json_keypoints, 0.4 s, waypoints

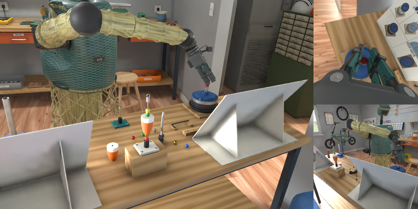R 673 359 169, 43 41 -81, 70 -72 1, 21. Camera 1502 -578 613, -72 54 -44, 58 81 5
{"arm": {"points": [621.5, 310.4, 265.5, 658.4, 373.9, 168.5, 686.8, 344.6, 168.7]}}

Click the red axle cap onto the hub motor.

{"arm": {"points": [621.5, 309.4, 262.8, 665.5, 365.5, 165.8, 679.7, 350.9, 165.9]}}
